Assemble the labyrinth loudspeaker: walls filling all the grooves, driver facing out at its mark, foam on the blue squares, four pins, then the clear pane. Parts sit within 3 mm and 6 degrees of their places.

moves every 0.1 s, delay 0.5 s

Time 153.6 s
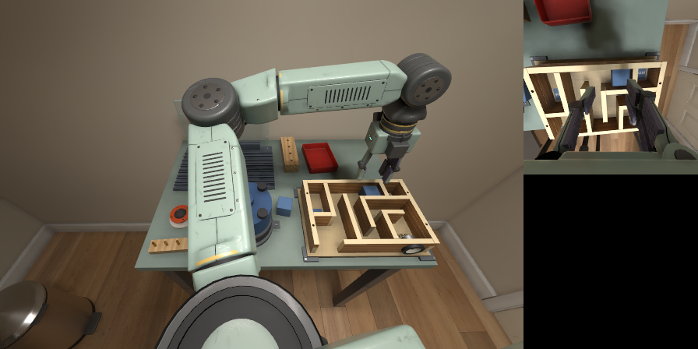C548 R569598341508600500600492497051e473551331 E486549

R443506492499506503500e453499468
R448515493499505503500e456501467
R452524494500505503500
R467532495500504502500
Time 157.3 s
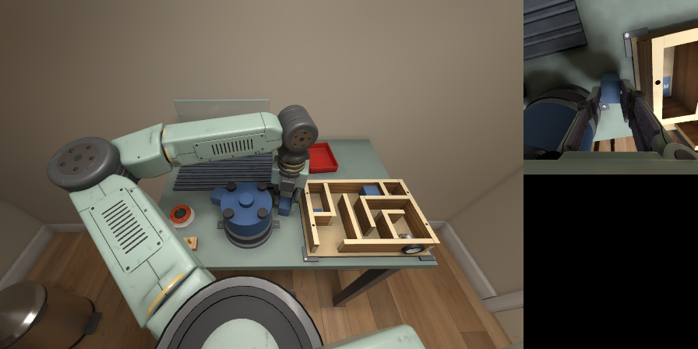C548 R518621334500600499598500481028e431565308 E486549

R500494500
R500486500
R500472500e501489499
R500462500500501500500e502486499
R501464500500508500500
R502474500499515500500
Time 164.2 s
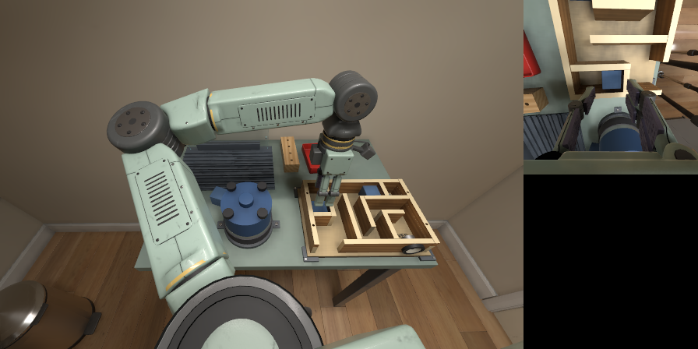C548 R537602331500600491499491400051e449556321 E486549

R444487512501506500500e470492460
R444491512501506500500e473494460
R442494511502506501500e475498461
R443500509502506501500e478498460
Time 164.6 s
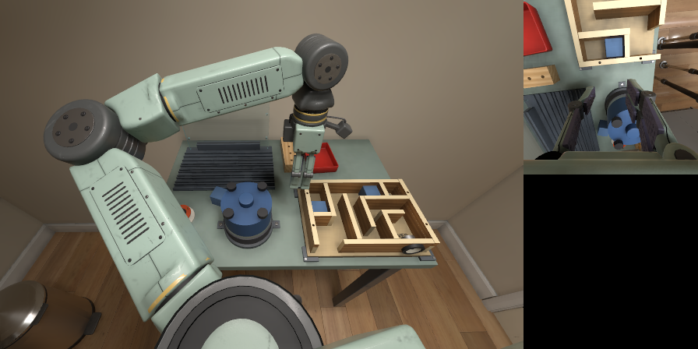C548 R517591335500600493491493401051e435550307 E486549

R443506508502506500500e479504461
R450518506501506500500e483505465
R459530504501506500500e486507470
R472543502502506501500e488514478
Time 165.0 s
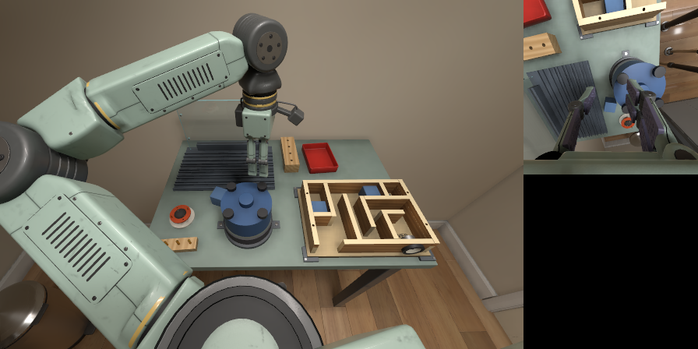C548 R494586339500600496482496402051e423548290 E486549

R482550501502506501500
R492546501502505500500
R496538501501503500500
R499526500
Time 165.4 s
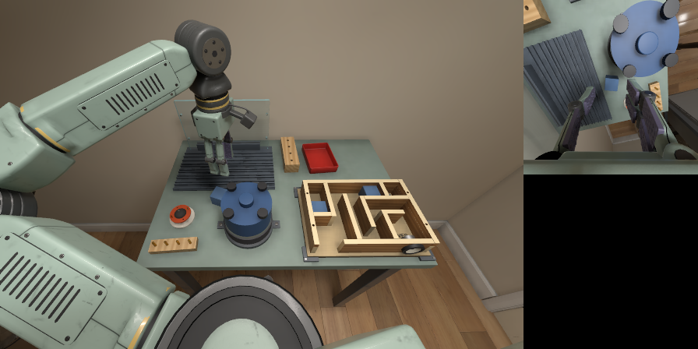C548 R474593341500600497474497404051e416550275 E486549

R500516500
R501508500
hold
hold
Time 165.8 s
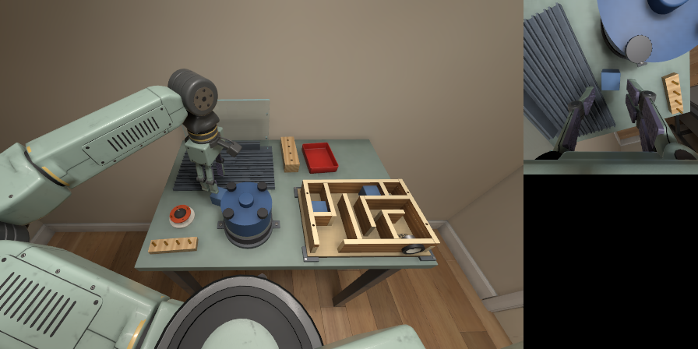C548 R468611342500600500467500406051e413559271 E486549

hold
hold
hold
hold
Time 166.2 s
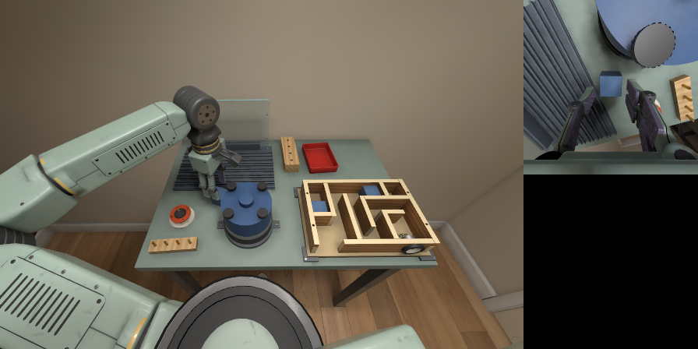C548 R468616342500600500467500406051e412561272 E486549

R500502500
R500504500
R500508500
R500511500
R500512500
R500511500
R500506500
hold
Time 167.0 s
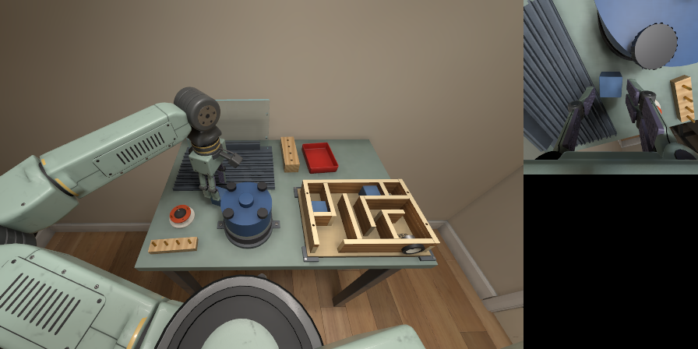C548 R468617342500600500467500406051e412562272 E486549

hold
R500500500500500500471
hold
hold
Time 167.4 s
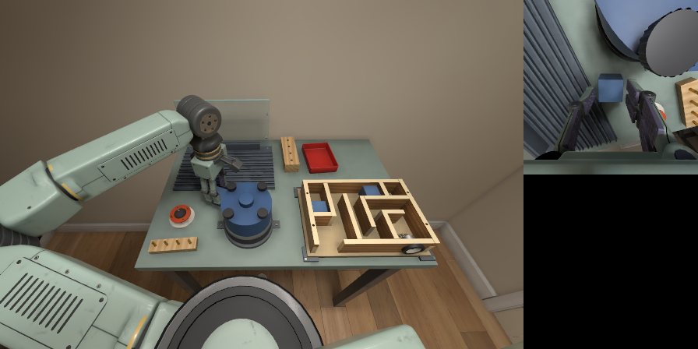C548 R468621342500600500467500406051e412564272 E486549

hold
hold
hold
hold
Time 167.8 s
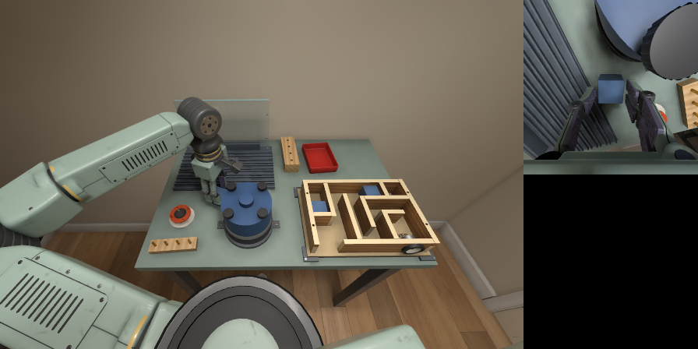C548 R468621342500600500467500406042e412564272 E486549

hold
hold
hold
R500495500
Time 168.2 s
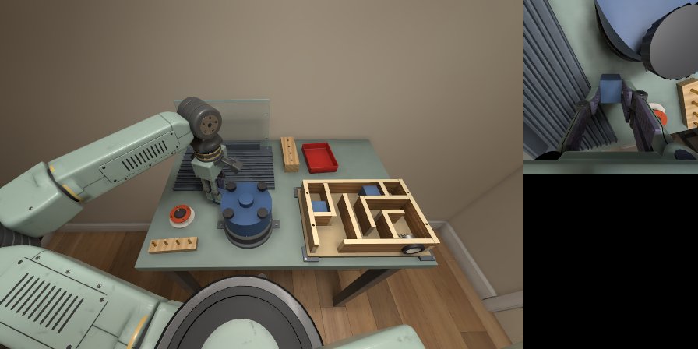C548 R468621342500600500467500406029e412564272 E486549

R500486500
R500470500
R501457500
R503448500500498500500
R508445501500497500500
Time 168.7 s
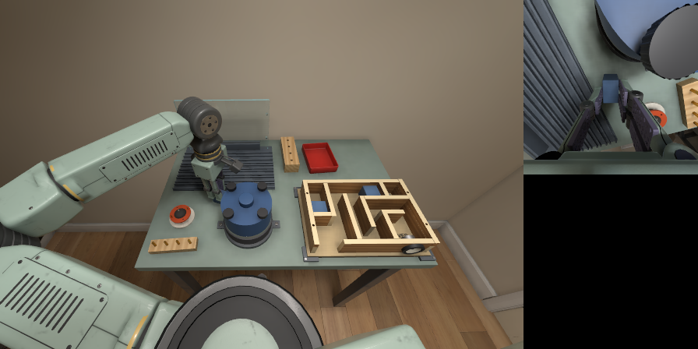C548 R468621342500600499467499406026e412563272 E486549

R516446502500496500500
R526449502500496500500
R538459502499496500500
R548468503500496500500
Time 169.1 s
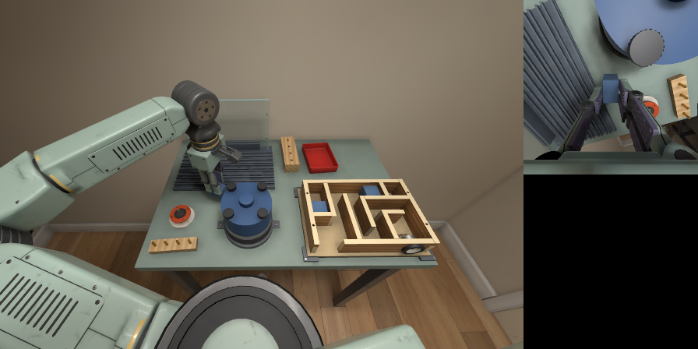C548 R469608342500600500467500405026e413556271 E486549

R555480504500496500500
R558489504500496500500
R557497504500496499500e528495540
R559501503500496499500e530500542
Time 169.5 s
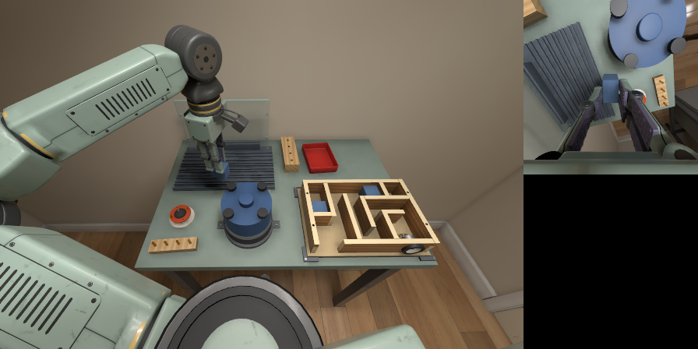C548 R476586342500600500473500404026e419543278 E486549

R559504503500497499500e532504543
R560504502500496499500e536504542
R559504500501496499500e539503539
R558505499501496500500e541508538
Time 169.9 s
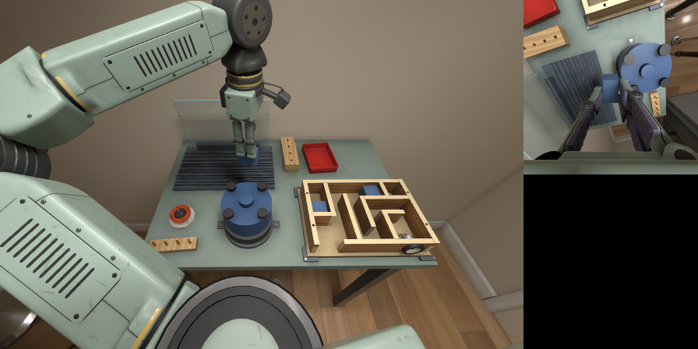C548 R499579344499600500478499402026e431535292 E486549

R559505498501496500500e545505534
R560508496500496499500e547501528
R557508496500496499500e546498522
R558508496500496499500e550509525
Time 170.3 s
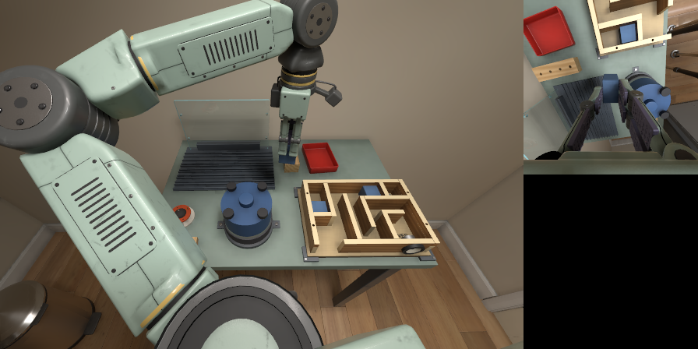C548 R523580345500600499484499401026e445537309 E486549

R558509497501496499500e551512523
R559511497501496499500
R557512497501496500500
R556515497500496500500
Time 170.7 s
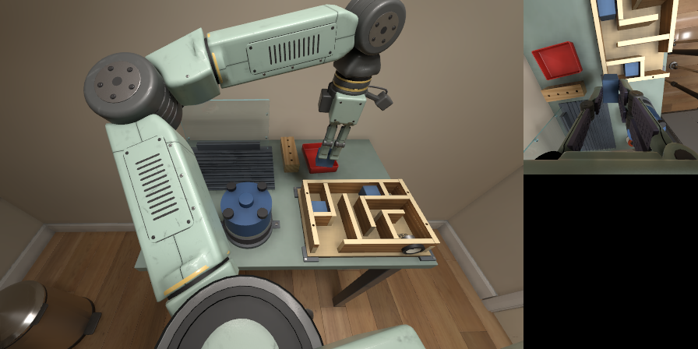C548 R547582345500600499489499401026e464537322 E486549

R554519498500497499500
R550523499501497499500
R538525499501497499500
R525526499501497499500
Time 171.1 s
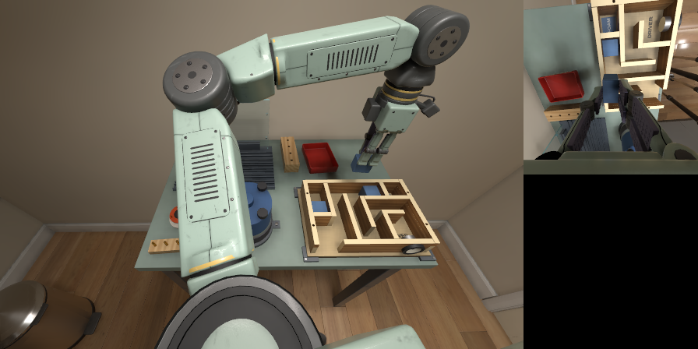C548 R574587344499600500496500400026e486541330 E486549

R512522501
R504515501
R500507501
hold
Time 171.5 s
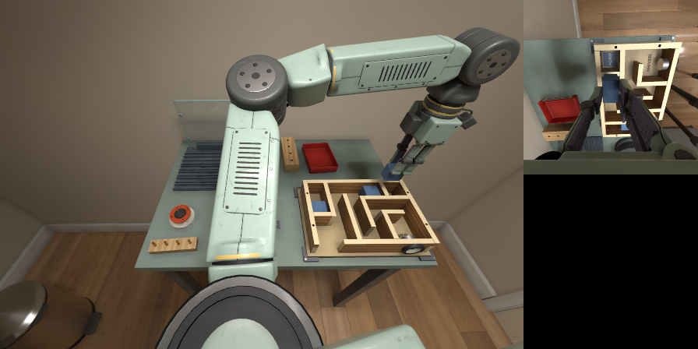C548 R592595343499600499500499400026e505544332 E486549

hold
hold
hold
hold
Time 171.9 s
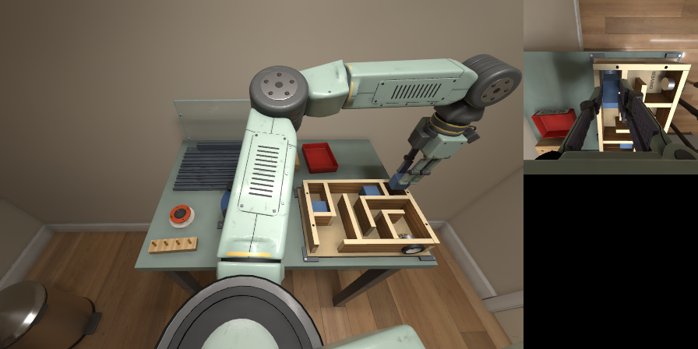C548 R597603343500600500502500400026e508547333 E486549

hold
R500506500
R500513500
R499522500
R499524500
R500520500
R500512500500499500525
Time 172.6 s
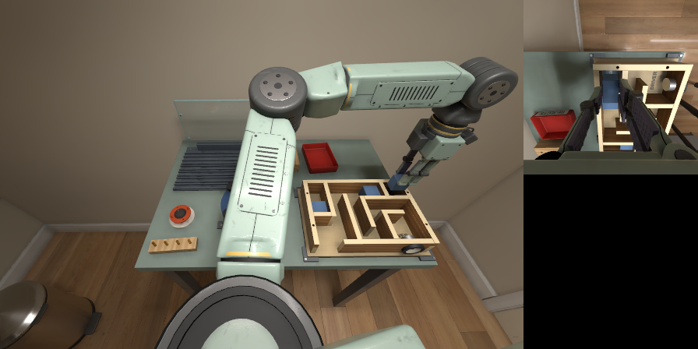C548 R597604343500600500502500400026e507548333 E486549

R500506500
hold
hold
hold
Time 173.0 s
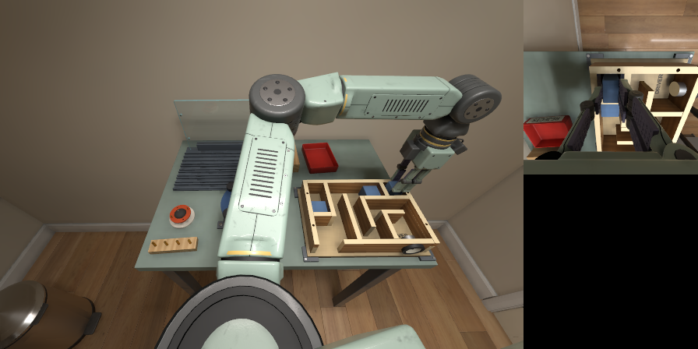C548 R597612343500600500502500400026e507551334 E486549

hold
hold
hold
hold
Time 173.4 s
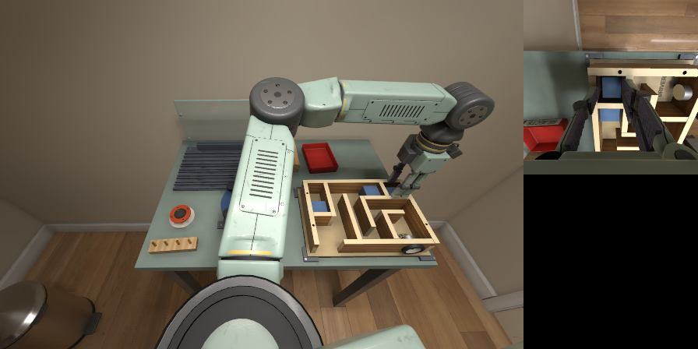C548 R597614343500600500503500400050e507552335 E486549

hold
R501499499500503500460
R502498499500506500460
R501498499500505500460
R500499500500502500460
R500500500500500500462
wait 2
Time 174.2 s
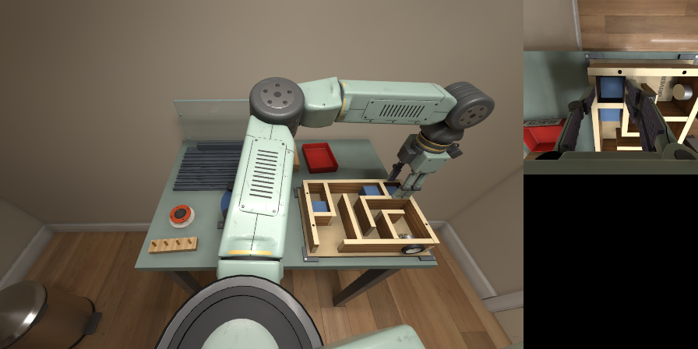C548 R597613343500600500500500400049e507552334 E486549

hold
hold
R500501500
R500507500
